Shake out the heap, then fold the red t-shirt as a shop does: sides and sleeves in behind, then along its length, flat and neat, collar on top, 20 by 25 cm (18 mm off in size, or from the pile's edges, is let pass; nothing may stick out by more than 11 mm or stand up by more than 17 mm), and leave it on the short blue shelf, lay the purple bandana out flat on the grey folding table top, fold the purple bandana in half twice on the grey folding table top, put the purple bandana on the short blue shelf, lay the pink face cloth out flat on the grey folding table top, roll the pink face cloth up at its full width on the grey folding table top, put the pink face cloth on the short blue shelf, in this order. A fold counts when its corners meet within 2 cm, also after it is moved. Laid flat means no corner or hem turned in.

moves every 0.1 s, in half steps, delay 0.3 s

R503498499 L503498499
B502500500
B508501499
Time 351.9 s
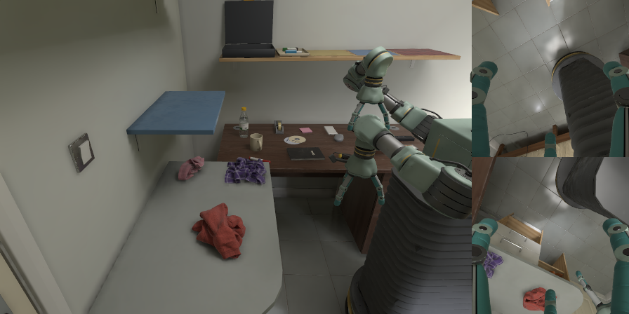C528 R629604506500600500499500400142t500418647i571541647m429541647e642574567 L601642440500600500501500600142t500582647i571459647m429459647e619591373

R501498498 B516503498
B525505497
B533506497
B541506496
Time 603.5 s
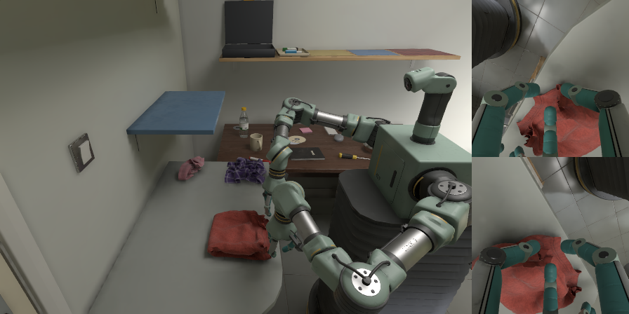C528 R535676462492599489544493411032t500476647i521512647m479512647e564599532 L533676414494599512444507417033t500524647i521488646m479488646e565632344

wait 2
R501502503t500502499i497499499m502499499 L501502503t500498499i498501499m502501499
R499508502501500498500t500508497i490494496m510494496 L498508504496500500500t500493498i492505497m508505497
R497518501505500496500t500502499i497498499m502498499 L497516505494500499500t500497499i498502499m502502499
R494524499507500495500t500507498i491494496m509494496 L494522506492500498500t500493498i492505497m508505497
R492528498507500495500t500499502i503502502m497501502 L492526507493500496500t500500501i500500501m500500501
R492528498506500497500t500501500i497498499m503499499 L492530507493500496500t500496499i495503498m506503498
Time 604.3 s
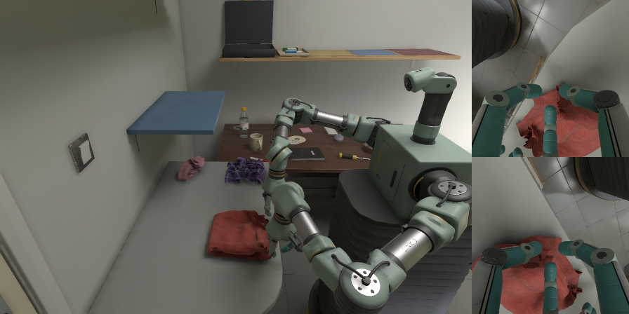C528 R535677462493599489544494411022t500480645i516509645m484509645e564599532 L533677414495599511444507417024t500520646i517490645m483490645e565632344

R491528500504500497500t500496502i504503503m496503503 L491528504t500504502i504497503m496497503
R490528501t500498501i503502502m497502502 L491526504m496497502
R489522503 L494522503m495497502
R490516501 L495518502t500501500
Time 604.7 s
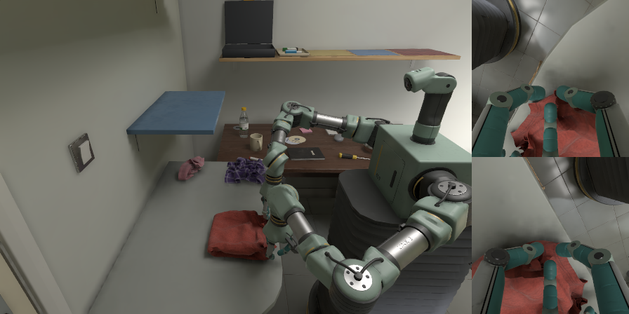C528 R533682462496600493544496410018t500481645i514508645m486508644e562601528 L531682415497600507444504417016t500517645i514492644m487493644e563633347

R495508502 Li501500500
L499502502
hold
hold
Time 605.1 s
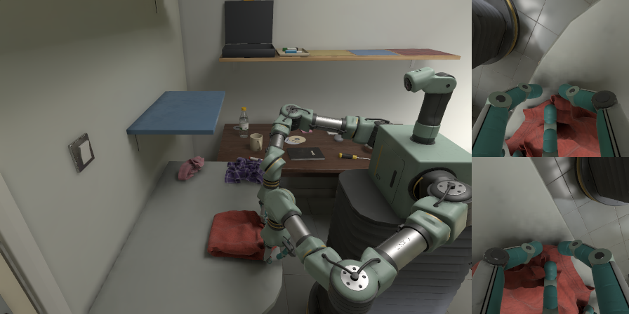C528 R532685462496600494544496410024t500479646i517510647m483510646e561604527 L530686415497600507444504417026t500521647i518489647m482489646e563635349

hold
R497498501t500504500i496498500m503498500 L499496502t500496500i496502500m503502500
R493498501t500505500i495497500m504498500 Lt500495500i495503500m504502500
R489498499t500505500m504498500 L496498503t500495500i495503500m504503500
R489498499t500505500i495497500m504497500 L496498503t500495500i495503500m504503500
R489498499t500505500i495497500m504497500 L495498502t500495500i495503500m504503500
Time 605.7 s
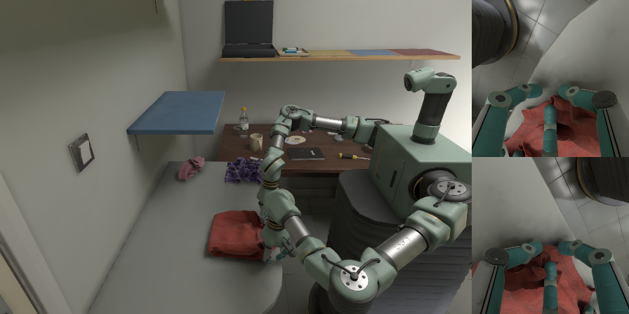C528 R531686462496600494544496410023t500480647i517510647m483510647e561605527 L530686415497600507444504417025t500520646i518490647m482490646e563636349

R488498500t500505500i495497500m504497500 L495496502t500495500i495503500m504502500
Rt500505500i495497500m505497500 L496496503t500495500i495503499m505502500
R497498501t500505500i495497500m505497500 L495498504t500495500i495503499m505502500
Rt500505500i495497500m505497500 L498498504t500495500i495503500m505503500
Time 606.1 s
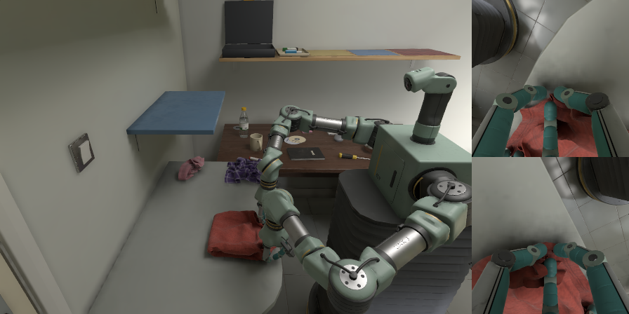C528 R529686462496600494544496410012t500486647i512507647m487507647e561605526 L529686416497600507444504417013t500514647i512493647m487492647e563636350

Rt500506499i494496499m505497499 Lt500495500m505503500
Rt500507499i493496498m506496499 Lt500494499i495503499m506504499
Rt500503499i496497498m507495499 Lt500493499i493504499m507505498
Rt500505498i495496497m504497498 Lt500492496i491505495m510506494
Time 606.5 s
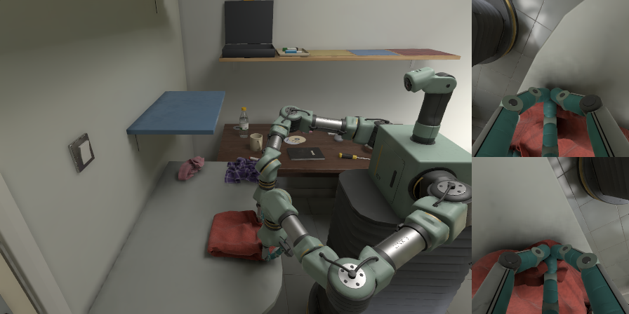C528 R528686462496600494544496410002t500491647i507504648m492505648e560605525 L528686416497600507444504417002t500509647i507496647m491494647e562635350

Rt500515492i483489489m516490489 Lt500482490i479512485m522513485
Rt500524486i473484479m526484478 Lt500473482i469518473m532519473
Rt500529481i467481470m533480470 Lt500471481i466519470m535521470
hold
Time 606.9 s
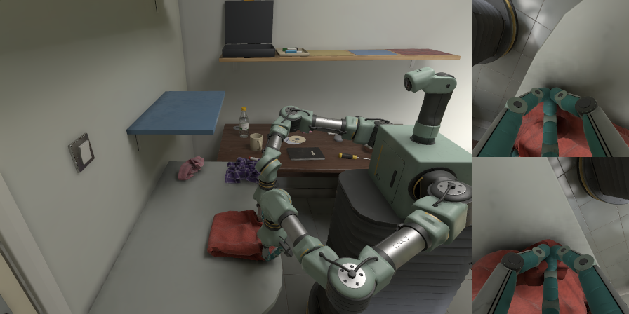C528 R528686462496600494544496410000t500491649i505504649m493504650e560605525 L528686416497600507444504417001t500508649i506496649m491494650e562635350

Lt500472481
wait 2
R504496500498500504500 L504494502503500504500
R509492500496500507500 L505492503505500507500
R513488500491500513500 L510488503509500512500
R516484500488500518500 L511486504512500516500
R516486500484500521500 L511488506515500518500
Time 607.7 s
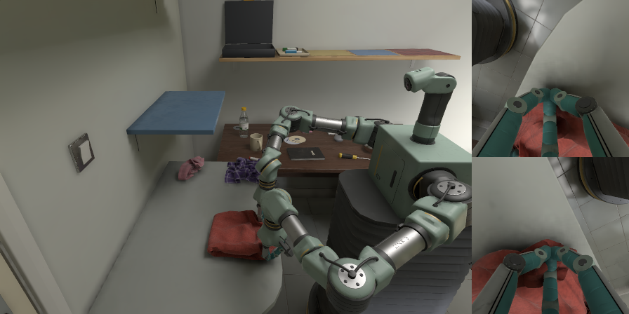C528 R528686462495600493544496410000t500494648i503503648m494504648e560605525 L528686416496600507444504417000t500506648i505497648m492495649e562635350

R517488498484500521500 L510490508517500519500
R514492496484500521500 L509492509519500519500
R513494493482500520500 L509494512520500518500
R512496491482500520500 L508496514520500518500
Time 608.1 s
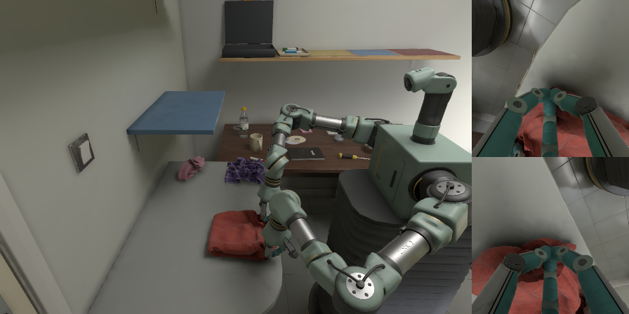C528 R530684461485598487545495411000t500494648i503503648m494503648e562605531 L529684417487598515444505417000t500506648i505497648m492495649e565638346

R512498491483500518500 L509496516520500518500
R511500488483500518500 L508496518518500517500
R508498489483500518500e508522523 L507496517518500517500
R508498489484500516500 L507498517517500514500
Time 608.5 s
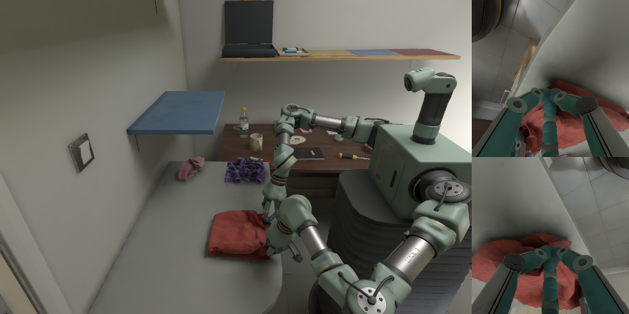C528 R531684460474594477545491411000t500494648i503503648m494503648e565607537 L530684419477594526443509418000t500506648i505497648m493495649e570642342

R505498491488500514500 L504498514514500512500
R506500494t500526482 L504500509
L502498505
hold
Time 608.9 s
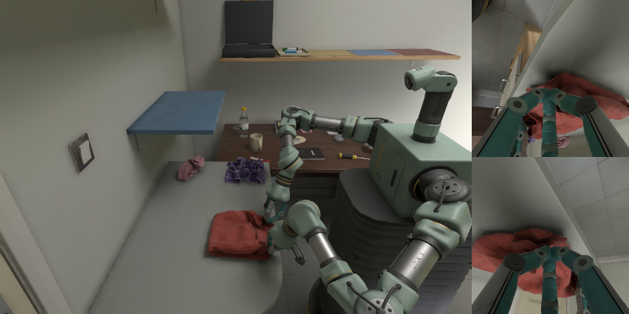C528 R532683457465588469547488412000t500495648i503504648m493502648e566611541 L530683422469588535442512419000t500506648i505497648m493494649e574647339

hold
hold
Rt500503498i498497497m505499497
Ri499498498
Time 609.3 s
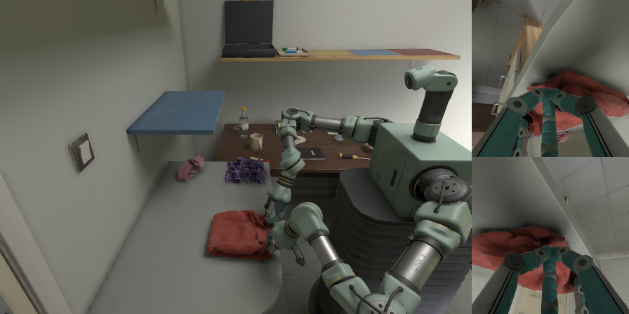C528 R532684457463587467547487413000t500494648i503504648m493502648e566613542 L530684423467587537442513419000t500506648i506497648m494494649e576649338

Ri497497497m506497497
Rt500508495i492494494m511494493
Rt500504497i495496497m507496496 Lm526520473
hold
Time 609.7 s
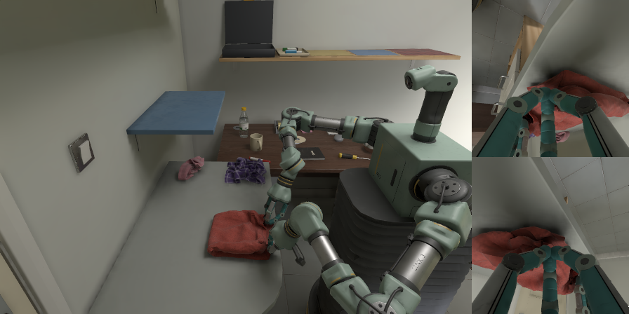C528 R532684457463587467547487413000t500493648i505505648m492504648e566613542 L530683423467587537442513419000t500505647i507498649m499494647e576649338

Rt500505498i495496497m507496496
R502496501t500505498i495497497m507497496 Lm526521474
R503494504t500499499i501500498m501500498 L504498505501500503500
R505488507t500488499i511506499m491506498 L506500510502500505500
R508484514t500483500i516508500m486509499 L508502518503500506500
R510478519t500485500 L507504524504498509500
R511476522 L506504526504498509500
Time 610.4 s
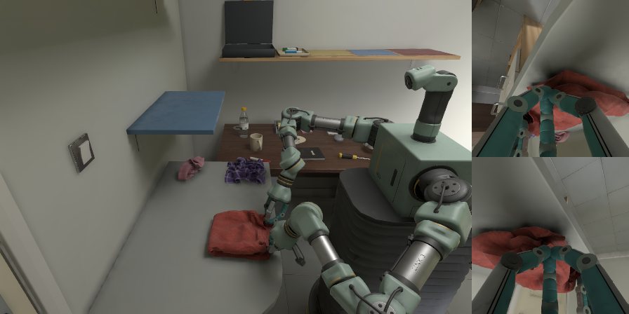C528 R532683457463587467547487413001t500492647i506505647m492504647e566612542 L530684423467587537442512419000t500504647i508499649m500494646e576649338

R511476522i503502500 L506502526504500509500i464517469
R511476522500500496500t500501500i501500500m500501500 L504502523503500506500
R511476522501500494500t500501500 L503500520503500506500
R511476522501500494500 L502502517
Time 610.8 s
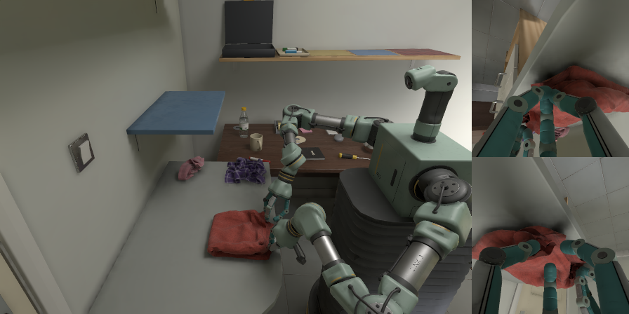C528 R533680460463587467547487413033t500475647i521512647m479512647e568611545 L531684427462584539442511419000t500504647i508499649m500494646e576651340

R511478522501500494500 L502500517502498505500
R511480522501498494500 L502502517
R511480522502498492500 L502500517t500500499i496499497m496504500
R509482521 L501500514501500503500i497499498m495504500
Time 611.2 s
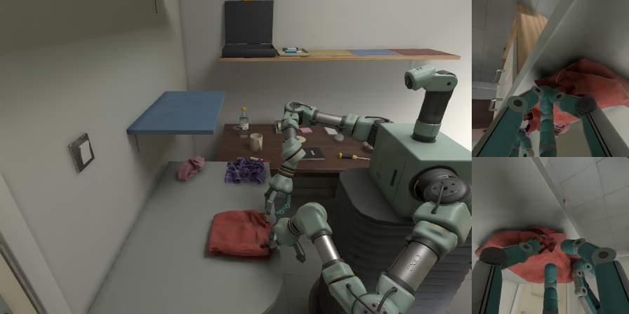C528 R535677463465588467546486413033t500476647i521512647m479513647e570608549 L531685430460582541442511419000t500504647i508499649m500494646e576654342

R508486515 L500498512t500486492i478510486m513513489
R504490509501500498500 Lt500476485i468517475m525519478
L503498504t500473482i465518470m529520473
Li465518470
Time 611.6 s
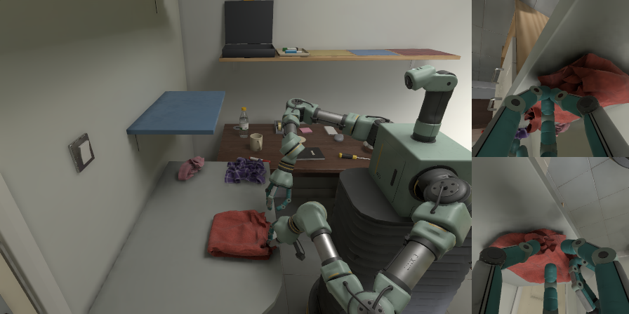C528 R536674467469589468547485413033t500476647i521512647m479513647e572605552 L531685433458581541442510419000t500507647i509497649m496494647e575655344

Lt500474482i464517470m527520474
hold
Lt500488493i481507488m511512491
Lt500493496i487504492m505509495
Lt500497498i492501496m500506498
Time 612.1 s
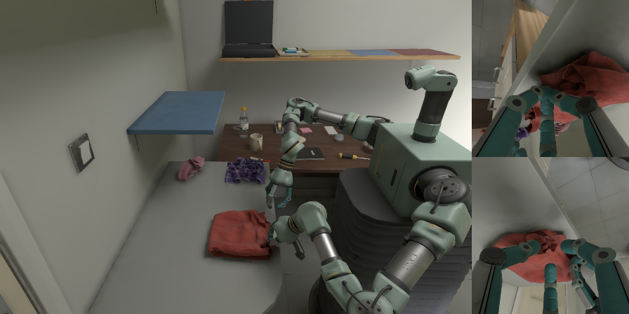C528 R537673468469590468547485413033t500476647i521512647m479513647e573604553 L531686434458581541442510419000t500506647i509498649m498494646e575655344

Lt500493496i487504494m504508496
Lt500483490i476511484m516514487
R504498502 L502494501t500481489i474512482m519515485
R505498507499500502500e505494507 L504484502496504498500t500493494i485505489m508508492
R509498516498498504500e512496516 L505470503493510496500t500510499i503495497m490498499
R512498527497496505500e520504529 L507456508488518493500t500514500i513489499m481493501
R516498534496494507500e527510538 L507448513484522491500t500515501i513489500m481493502
R516498534496494507500 L503452520482524490500t500512501m488494502
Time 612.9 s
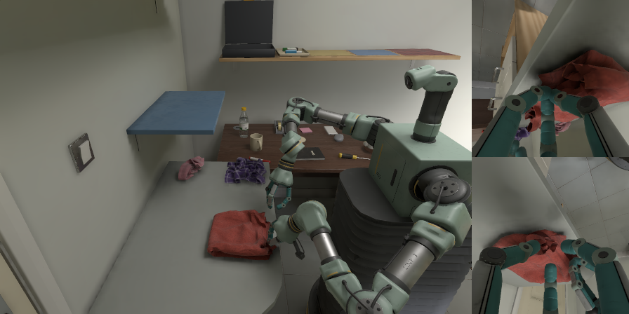C528 R537673468469590468547485413033t500476647i521512647m479513647e573604553 L531685434458581541442510419000t500506647i508499648m498494646e575655345

R514498533496496507500 L498462524482526490500
R512496527496496507500 L491472534483526489500
R512496525 L485478540483526489500m499500500
R513496523497496505500 L481482547485526490500
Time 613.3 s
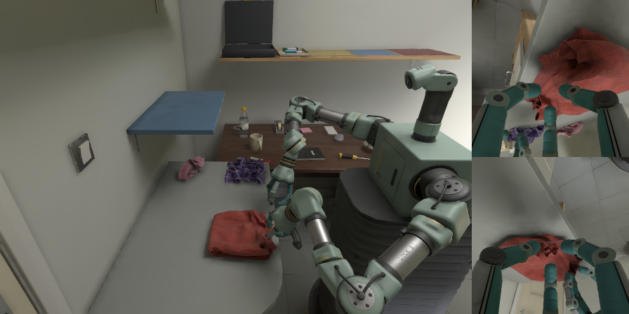C528 R539673474467588465550485415033t500476647i521512647m479513647e577604559 L532677436467587538432506427031t500523647i520488647m480488647e568647347

R513498523497496505500 L480486549485526490500
R513498523497496505500 L480490549483526489500
R511498522497498505500 L483496548483526489500
R511496522497498505500 L482502545481524489500
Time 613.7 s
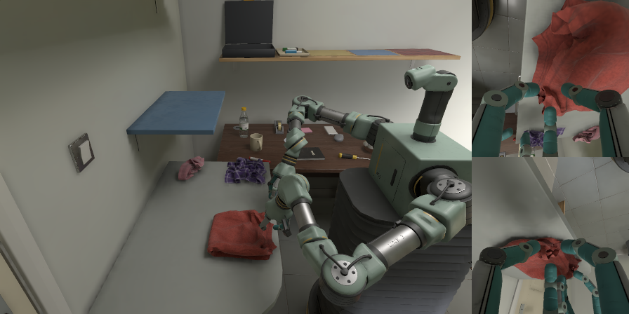C528 R541673478465586463552485416033t500476647i521512647m479513647e582606564 L530674443478592533422504438034t500525647i522487647m479488647e561639356

R510498519497498505500 L484510541481522492500
R509498516497498505500 L485512535483518493500
R508498511 L491510525487514495500
L495506513
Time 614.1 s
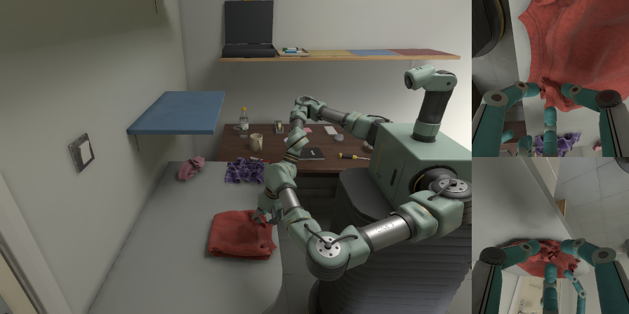C528 R542673482463584461554485417033t500476647i521512647m479513647e587607569 L527674450489596526414504450034t500525647i522487647m478488647e555633368

hold
hold
hold
hold
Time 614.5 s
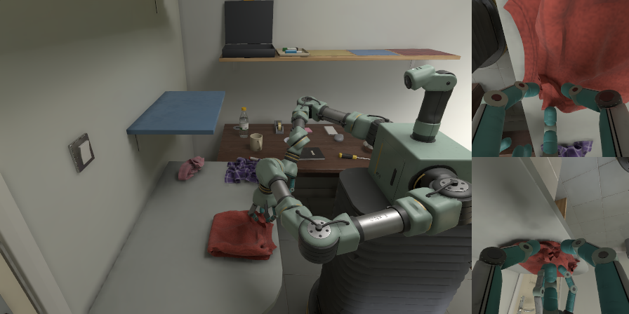C528 R543673484461583460555485417033t500476647i521512647m479513647e590608571 L525676455494598519410503456034t500525647i522487647m478488647e552629377

hold
hold
hold
R502498496 L502498496
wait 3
R502496496 L502502496498500499500
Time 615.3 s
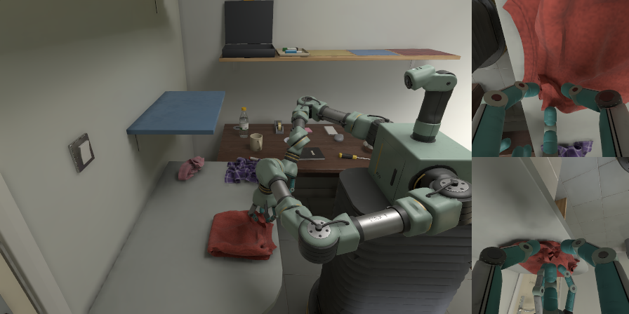C528 R543673484461583460555485417033t500476647i521512647m479513647e590608571 L525676455494598520410503456034t500525647i522487647m478488647e552629377

L503506495495500497500
L504514493490500497500
L502520492487500495500
L502524492485500494500
L501526494487500495500
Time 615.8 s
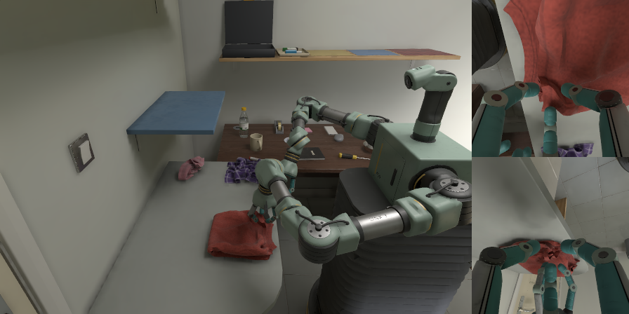C528 R543673483461583460555485417033t500476647i521512647m479513647e590608571 L525677454494598519410503456034t500525647i522487647m478488647e552629377

L502526496490500497500
L503526499
L503524499
L503518499
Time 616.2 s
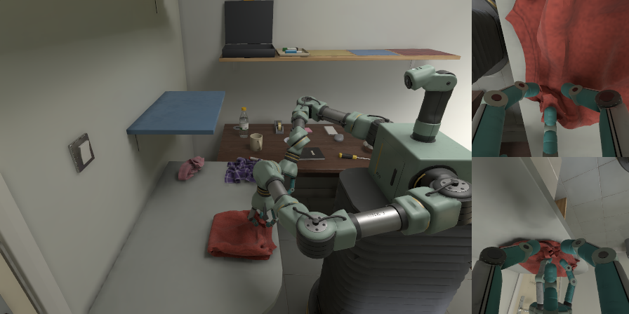C528 R543673483461583460555485417033t500476647i521512647m479513647e589608571 L525682453497599510410502456034t500525647i522487647m478488647e551628381

L503510499
hold
hold
hold
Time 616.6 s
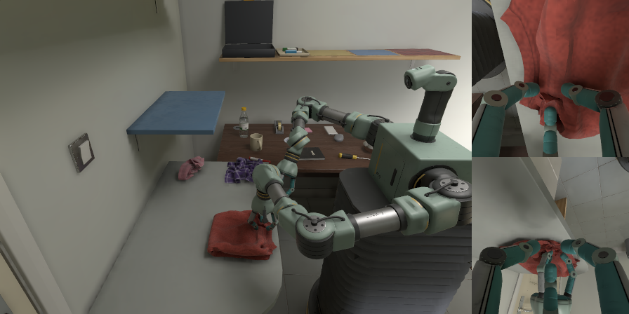C528 R543673483461583460555485417033t500476647i521512647m479513647e589608571 L525686453498600508410502456034t500525647i522487647m478488647e551630382

L502498501t500496500i496503500m504502500
Lt500495500i495503500m505503500
L503498504t500495500i495503500
L503498504t500495500i495503500m505503500
L503498504t500495500i495503500m505503500
L503498504t500495500i495503500m505503500
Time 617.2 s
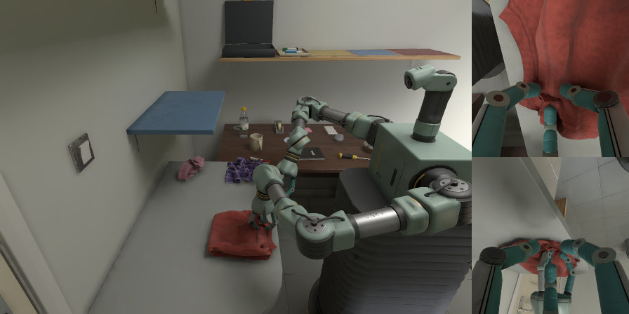C528 R543673483461583460555485417033t500476647i521512647m479513647e589608571 L525686453498600509410502456030t500523647i520489647m480488647e551631382

L503498504t500495500i495503500m505503500
L503498504t500495500i495503500m505503500
L503498504t500495500i495503500m505503500
L501500503t500495500i494503499m506503499
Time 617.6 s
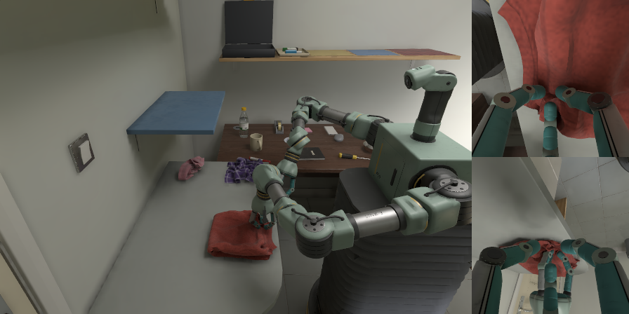C528 R543673483461583460555485417033t500476647i521512647m479513647e589608571 L525686454498600509410502456015t500516647i513492647m486492647e551631383

Lt500495500i494503499m506503499
Lt500494500i494503499m506503499
L503498499t500493499i493504499m503501499
Lt500496498i492504498
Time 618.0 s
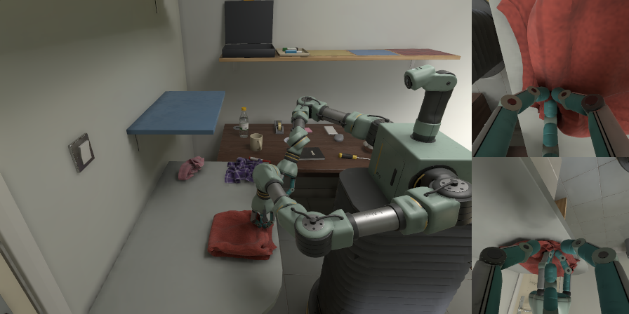C528 R543673483461583460555485417033t500476647i521512647m479513647e589608571 L525687455498600509410502456004t500510647i509495648m491495648e551631384

Lt500487493i484509490m517510490
Lt500479487i474515480m528517480
Lt500472482i467518470m536521470
hold
